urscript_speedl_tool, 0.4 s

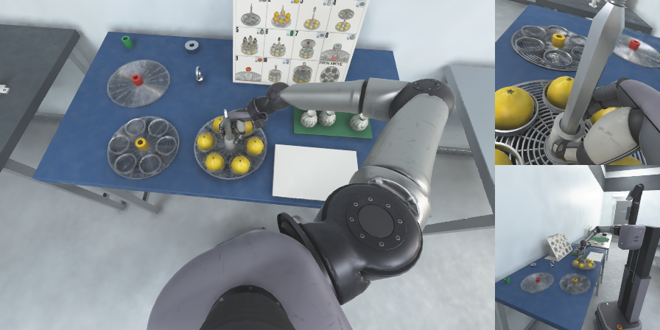R -56 580 335, -28 84 -47, -87 -1 50, 25, tips 12 20 104, 20 57 105, 6 58 105, -9 36 47. Base. Head -24 67. Camera 644, 0 92 39, 100 0 0

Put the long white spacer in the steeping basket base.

speedl(in_tool([0.000, 0.000, 0.001, 0.00, 0.00, 0.00]), a=5)
rq_move(170)
set_thumb([-0.002, -0.045, 0.010])
set_index([0.001, 0.020, 0.005])
set_middle([0.001, 0.025, 0.006])
set_ring([0.000, 0.000, 0.000])
set_base([0.000, 0.000, 0.000])
set_head([0.00, 0.00])
